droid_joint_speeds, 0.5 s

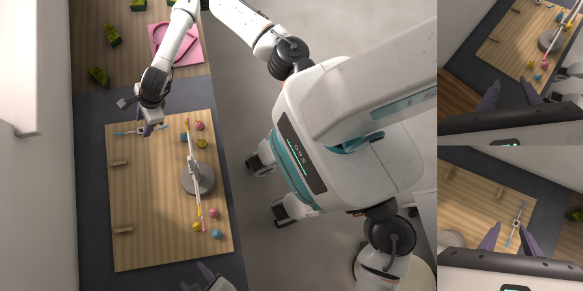R joints 94 71 -96 117 -105 73 49, 484 -329 970, 36 0 -93, -1 -100 0, 53. L joints 70 50 -57 103 -92 84 -16, 508 163 1025, 19 -41 -89, -91 -42 0, 56. Torso joints 394. Base. Camera 394 74 1915, -11 -24 -96, -91 41 0

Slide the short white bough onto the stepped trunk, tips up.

[-0.10, -0.10, -0.18, -0.15, -0.24, -0.11, 0.49, 0.59, 0.00, 0.00, 0.00, 0.00, 0.00, 0.00, 0.00, 0.56, -0.001, 0.000, 0.000, 0.000]
